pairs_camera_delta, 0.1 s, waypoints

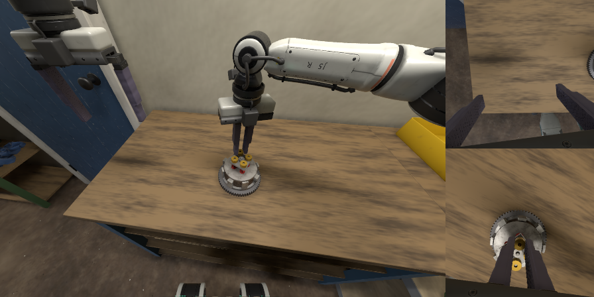R 55 2 463, 0 70 72, 98 -13 13, 18. L -270 -81 364, 0 70 72, 100 0 0, 128. Base. Head 0 46. Camera 456, 0 -70 -72

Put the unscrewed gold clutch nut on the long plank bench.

R: position x=+0 y=-1 z=-1 rotation rx=+0.0 ry=-30.1 rz=-30.8 grip=-18 | L: position x=+0 y=+0 z=+1 | base forward=+0 left=+0 turn_left=+0.0 | head pan=+0.0 tilt=-0.1
